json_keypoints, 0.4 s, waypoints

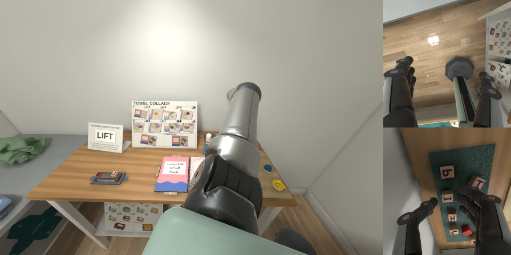R 42 -891 42, -1 0 -100, -26 97 0, 36, tips 0 -28 144, 23 31 147, 0 26 147, -23 31 147. L 552 277 264, 0 0 -100, 0 -100 0, 126, tips 0 76 145, 23 -74 147, 0 -74 147, -23 -74 147. Base. Head -71 33. Camera 81 -87 567, 27 -79 -55, -95 -32 0
{"right": {"points": [42.8, -890.2, 161.6, 49.1, -917.8, 41.7, 34.4, -863.4, 41.6], "thumb": [0.0, -27.7, 144.4], "index": [23.0, 31.4, 146.6], "middle": [0.0, 26.5, 146.8], "ring": [-23.0, 31.2, 146.5]}, "left": {"points": [552.2, 276.9, 383.8, 552.0, 203.9, 263.8, 552.0, 350.0, 263.8], "thumb": [0.0, 75.7, 144.9], "index": [23.0, -74.0, 146.5], "middle": [0.0, -74.0, 146.5], "ring": [-23.0, -74.0, 146.5]}, "base": [0.0, 0.0, 0.000], "head": [-1.240, 0.575]}

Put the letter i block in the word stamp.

{"right": {"points": [42.9, -890.0, 149.8, 49.1, -917.5, 29.8, 34.5, -863.4, 29.8], "thumb": [0.0, -27.6, 144.4], "index": [23.0, 31.7, 146.4], "middle": [0.0, 26.5, 146.2], "ring": [-23.0, 31.5, 146.3]}, "left": {"points": [552.4, 277.0, 383.8, 552.3, 203.9, 263.8, 552.3, 350.0, 263.7]}}
